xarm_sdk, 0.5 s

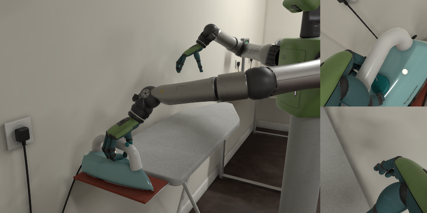R 450 -357 1163, 0 0 -100, 100 2 0, 96, tips 15 -12 123, 21 106 124, 4 106 125, -13 107 122, -28 104 102. L 791 201 960, 4 0 -100, -96 -28 -3, 30, tips 15 -24 124, 22 -71 126, 4 -67 125, -13 -64 122, -27 -65 110. Camera 720 1071 1356, -8 -96 -26, -100 8 0
right.set_servo_cartesian([449.8, -356.8, 1162.9, -180.0, 0.0, 91.3])
right.set_gripper_position(850)
right.move_thumb(14.9, -12.0, 123.1)
right.move_index(21.1, 105.6, 124.2)
right.move_middle(3.9, 106.3, 125.3)
right.move_ring(-12.5, 106.7, 121.6)
right.move_little(-28.2, 104.3, 102.2)
left.set_servo_cartesian([791.3, 200.8, 959.6, -178.0, -0.8, -73.7])
left.set_gripper_position(269)
left.move_thumb(14.5, -23.5, 124.5)
left.move_index(21.9, -71.1, 125.8)
left.move_middle(4.0, -66.8, 124.7)
left.move_ring(-12.7, -63.7, 121.5)
left.move_little(-27.4, -65.4, 109.5)

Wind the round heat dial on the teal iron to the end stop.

right.set_servo_cartesian([449.8, -356.7, 1162.9, -180.0, 0.0, 91.3])
left.set_servo_cartesian([791.2, 200.2, 960.1, -178.6, -1.2, -55.3])
left.set_gripper_position(341)
left.move_thumb(14.3, -18.5, 124.5)
left.move_index(21.8, -75.5, 125.7)
left.move_middle(4.0, -71.3, 124.8)
left.move_ring(-12.8, -68.3, 121.5)
left.move_little(-27.3, -69.9, 109.5)
